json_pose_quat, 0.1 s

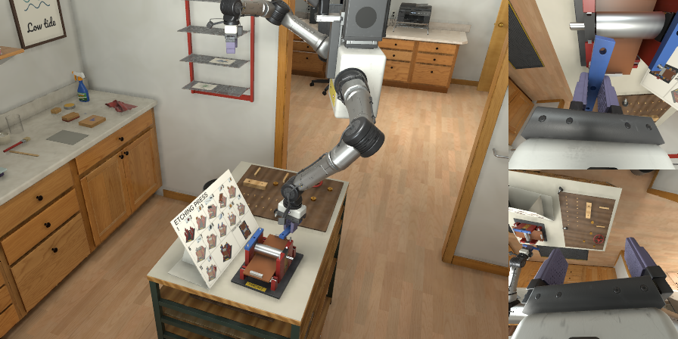R 544 -87 699, 0 0 -100, 0 -100 0, 94. L 267 537 189, 1 -1 -100, 84 -54 1, 19. Base. Camera 345 1841 1195, 4 -86 -50, -100 -5 1
{"right": {"position": [0.544, -0.087, 0.699], "rotation": [0.000, -1.000, 0.000, 0.000], "gripper": 0.094}, "left": {"position": [0.267, 0.537, 0.189], "rotation": [0.005, 0.878, 0.478, 0.002], "gripper": 0.019}, "base": [0.000, 0.000, 0.000]}

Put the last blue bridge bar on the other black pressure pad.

{"left": {"position": [0.280, 0.581, 0.184], "rotation": [0.005, 0.843, 0.538, 0.002], "gripper": 0.000}}
